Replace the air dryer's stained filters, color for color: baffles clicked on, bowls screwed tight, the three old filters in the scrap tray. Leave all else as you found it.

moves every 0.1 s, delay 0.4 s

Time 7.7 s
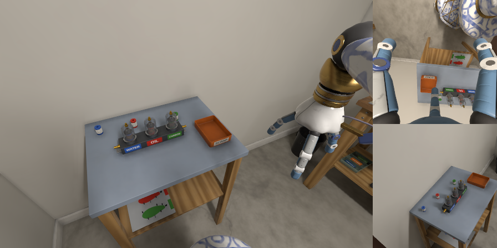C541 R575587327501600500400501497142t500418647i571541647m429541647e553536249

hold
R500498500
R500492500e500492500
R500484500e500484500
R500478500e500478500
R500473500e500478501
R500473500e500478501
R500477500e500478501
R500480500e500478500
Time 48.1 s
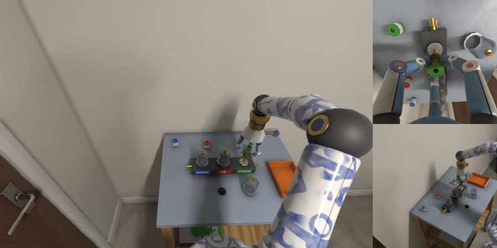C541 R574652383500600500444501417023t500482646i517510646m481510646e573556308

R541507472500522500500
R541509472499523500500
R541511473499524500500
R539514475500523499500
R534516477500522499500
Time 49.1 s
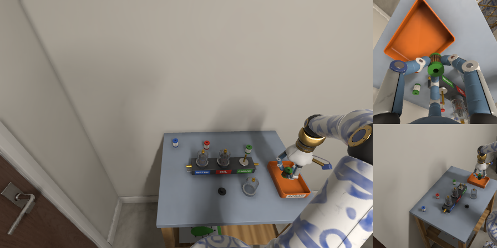C541 R612660357500600500403500478023t500482646i517510646m482511646e582554296

R500499500500500500500
hold
R501504501
R504511504
R504519504
R503527502
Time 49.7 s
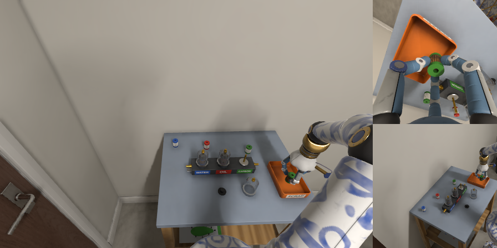C541 R614663356500600500401500489023t500482646i517510646m482511646e583555296

R500527500
R500522500
R499515500
R500509500
R500506500
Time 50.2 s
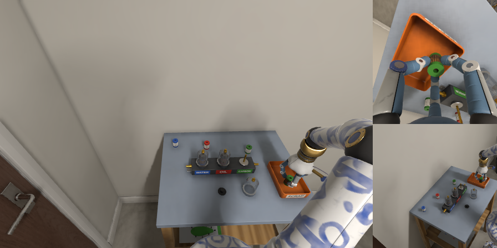C541 R615674357500600500401500489023t500482646i517510646m482511646e587560301

hold
hold
R500500500500499500500t500507497i490494495m510496496
Rt500502499i496498499m503499499
Rt500499500i501500500m499500500
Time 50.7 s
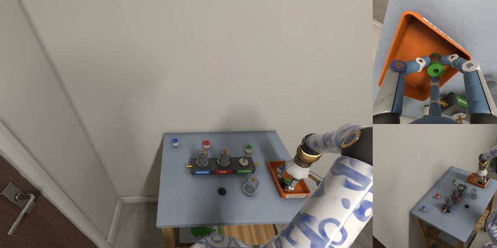C541 R615679358500600500401500489023t500482646i517510646m482511646e588563302

Rt500499500i501501500m499500500
R500500500500501500500t500498500i501501500m499501500
R500499500t500498500i502501500m498501500
R500495500t500494500i505503500m495503500
R500490500t500494500
R500484500t500495500m497502500
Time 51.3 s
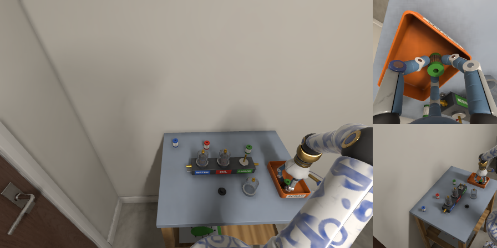C541 R615679358500600500401500489027t500480646i519511647m480511646e588562302

R499481502500499500500
R492482514500494500500m500500501
R484485528500488500500
R477489540500483500500t500499500
R473494546500481500500
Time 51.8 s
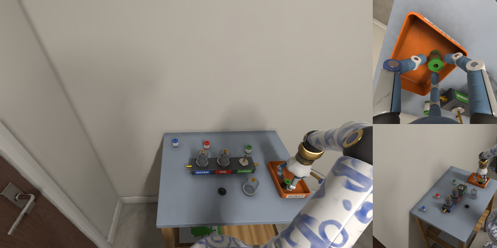C541 R615673358500600500401500489039t500473646i524514647m476514646e586560300

R472496549500479500500
R472497550500478500500
R472498549501477500500
R472499549501478501500
R473500546501479500500
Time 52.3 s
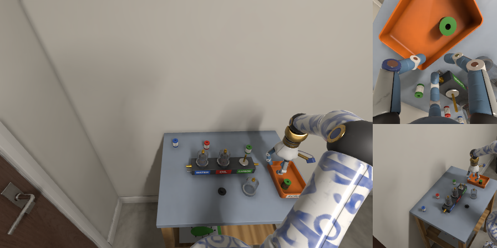C541 R604667378500600499408500460040t500472646i524514647m476514647e583565310

R475502543501480500500
R481505532501482500500
R489507521501485500500
R495504510501491500500
hold
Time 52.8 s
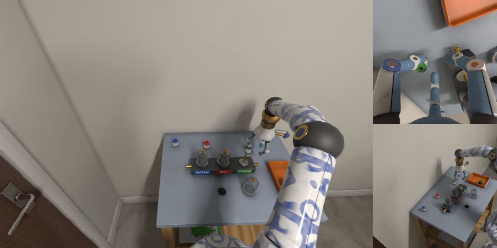C541 R589667402500600499430500428040t500472646i524514647m476514647e578580326

R500500500
hold
R501502500
R501510502
R501520505
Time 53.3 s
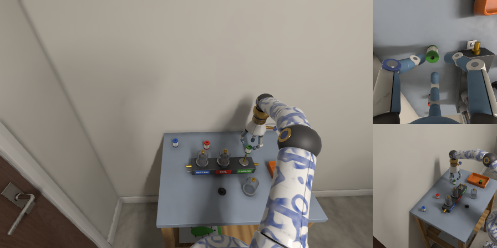C541 R586669408500600500441500419040t500472646i524514647m476514647e576586330

R501525504
R500522502
R500512500
R500505500
hold
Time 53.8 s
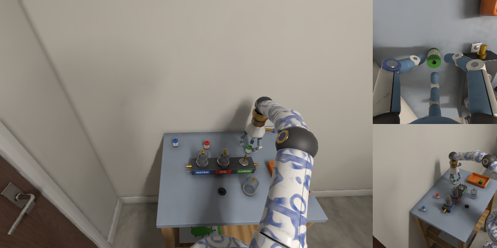C541 R587676409500600500441500419040t500472646i524514647m476514647e576590332

hold
Rt500502501i498498500m503498500
Rt500504501i496497500m505497500
Rt500504500i496497500m505497500
Rt500506500i495498500m505497500
Rt500506500i495498500m505497500
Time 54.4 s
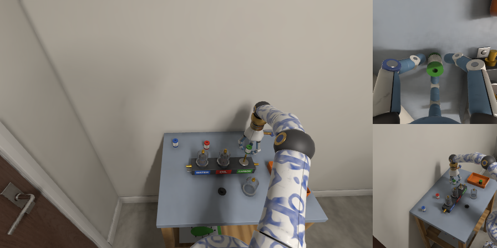C541 R587679409500600500441500419039t500472646i524514647m476514647e576592333

Rt500505500i495498500m505497500
Rt500501499i499499499m502499499
Rt500505497i494496496m507496496
Rt500509496i489493494m512493493
Rt500512495i486492493m514492492
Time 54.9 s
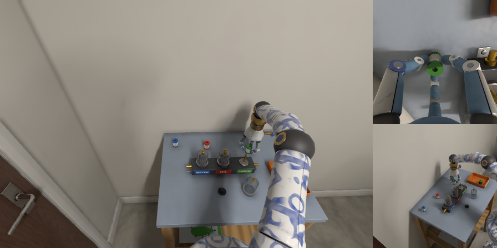C541 R587679409500600500441500419026t500479647i518511647m482510648e576592333

R500498499500499500500
R499492499
R499484498
R496474493500499500500
R493466487
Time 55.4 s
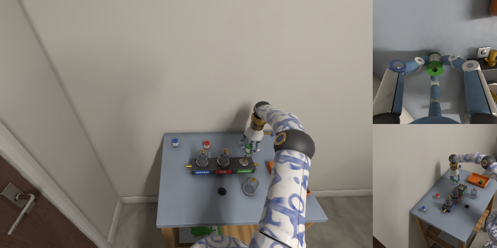C541 R587679409500600500442500419023t500480646i517510646m484510646e576592332

R489461479500499500500
R486461473
R483463468499499500500
R481466466
R482472466499499500500
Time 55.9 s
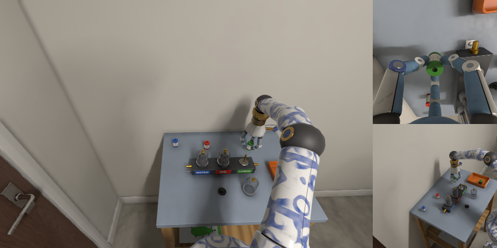C541 R584665404500600501443501418023t500480646i517510646m484510646e576579326

R483480467499499501500
R487493476499498501500
R492504486
R496506494
Ri487492494m512491494
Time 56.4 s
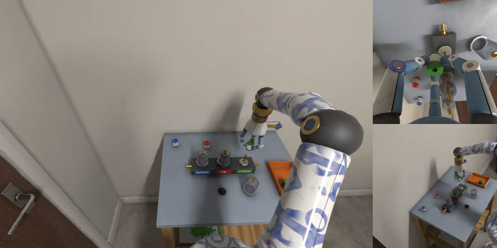C541 R575650388501600501444501417023t500480646i517510646m484510646e572558311

hold
hold
hold
R500502500
R499505500
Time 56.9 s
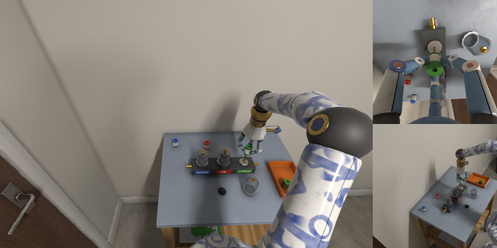C541 R573651384500600500445500416023t500480646i517510646m483509646e572556309

R499506500
R499506500
R500505500
R500506500
R500506499
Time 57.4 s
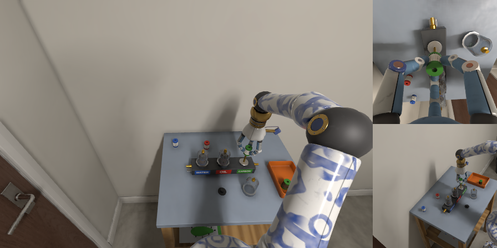C541 R572653384500600500445500416023t500480646i517510646m483509646e572557309

hold
Ri488491494m513492493
R500500500
hold
R500501500
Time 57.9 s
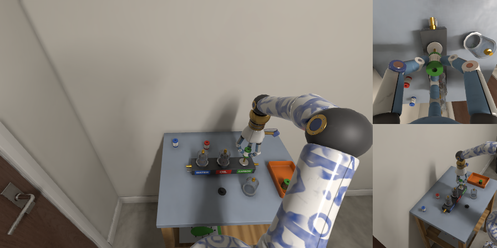C541 R572655384500600500445500416023t500480646i517510646m483509646e572558310

R500506500
R500513500
R500518500
R501519500
R500517500
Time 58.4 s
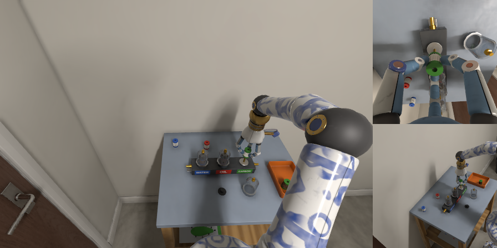C541 R572656384500600500445500416023t500480646i517510646m484509646e572558310

R500514500
R500509500
hold
R501500499
hold
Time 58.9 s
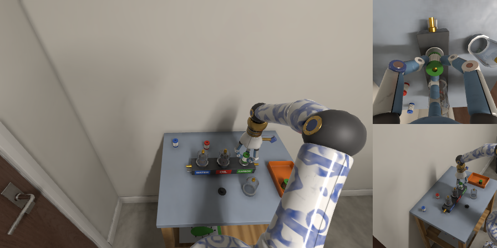C541 R572665384500600500446500416023t500480646i517510646m484509646e574561313

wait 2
R500500500500499500500t500506498i493495497m507496497
R500500500500498500500t500501500i499499500m501500500
R500500500500499500500t500499500i501500500m499500500
Rt500499500i501501500m499501500
R500500500500501500500t500498499i502501499m498501499
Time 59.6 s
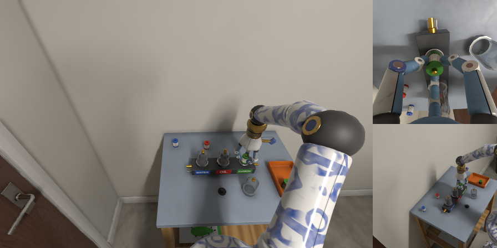C541 R572666383500600500446500416023t500480646i517510646m484509646e574562314

R500499500500502500500t500497499
R500494500t500494500i505503500m494503500
R500488500
R500481500t500497500
R499474499
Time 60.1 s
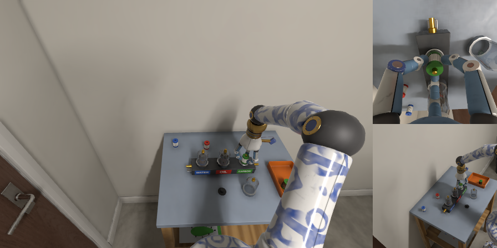C541 R572666384500600500446500416028t500477646i519511646m481511646e574562314

R496466496500498500500
R491463490500496500500
R479477478500495500500
R469496467499495500500
R465514463499495500500
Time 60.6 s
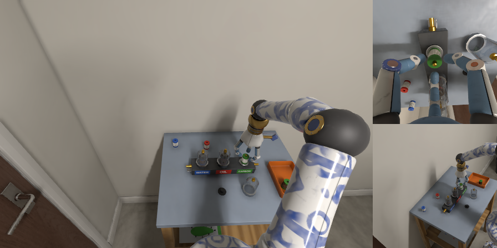C541 R572657383500600500445500416039t500472646i524514647m476514647e572557309

R466525464499495500500
R468531465500494501500
R470532467500494501500
R473534470500494500500
R477533475499495500500
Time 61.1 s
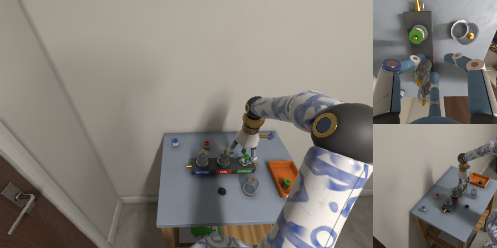C541 R559653369501600500453500412040t500472646i524514647m476514647e565548300

R485528484499495500500
R492521491500496501500
R497512496
R499504499500499500500
hold
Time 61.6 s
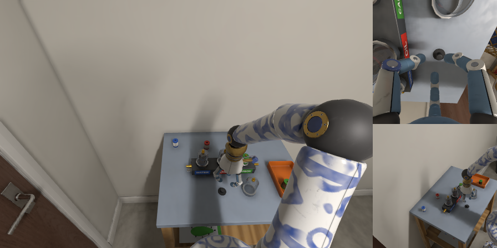C541 R545670354500600500462500407040t500472646i524514647m476514647e561548302

hold
R500505500
R499511500
R499515500
R500515500
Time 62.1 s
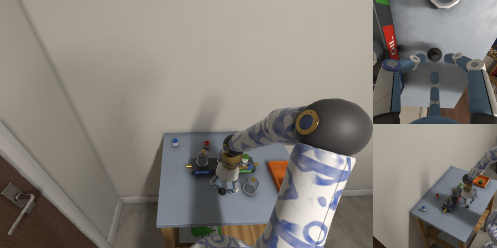C541 R543675353500600500465500406040t500472646i524514647m476514647e561549304

R500512499
R500508500
R500504500
hold
R500500500
